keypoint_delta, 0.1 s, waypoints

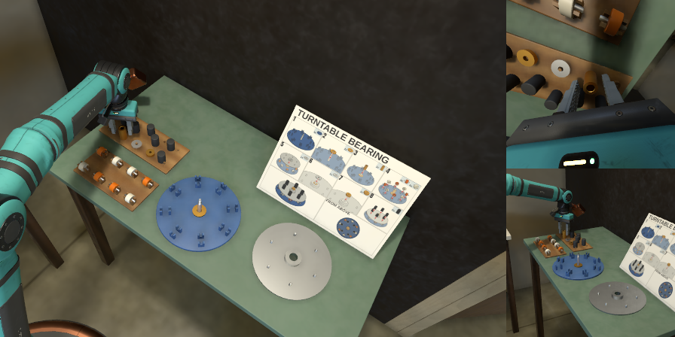R -292 1002 834, -1 100 0, -100 -1 0, 42. Camera 1847, 11 81 58, 99 -14 0

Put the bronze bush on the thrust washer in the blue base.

R501502500
